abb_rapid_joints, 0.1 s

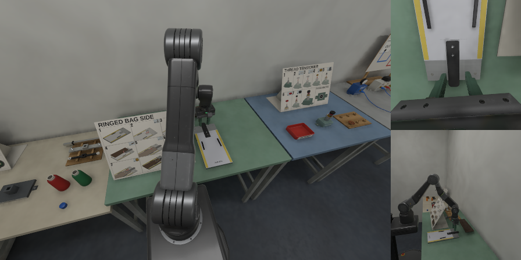R joints 19 51 82 0 47 157, 545 -235 62, 0 0 -100, -6 100 0, 40. Torso joints 529. Base. Head -14 47. Camera -91 -21 721, 66 -16 -73, -24 -97 0
MoveAbsJ [18.9,51.2,81.8,0.0,46.7,157.5], vmax, fine, tool0;
g_MoveTo 39.8;
Set_torso [529.5];
Set_base [0.0,0.0,0.0];
Set_head [-14.0,47.0];

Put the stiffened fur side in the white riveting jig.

MoveAbsJ [15.7,51.4,78.6,0.0,50.0,147.3], vmax, fine, tool0;
g_MoveTo 53.1;
Set_base [-0.1,0.1,0.0];
